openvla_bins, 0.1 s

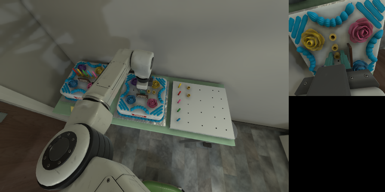R -5 -32 589, 0 44 90, -18 88 -43, 24. Base. Head 10 64. Camera 579, 0 -44 -90

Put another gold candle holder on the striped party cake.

128 127 127 128 128 128 64 128 128 128 128 128
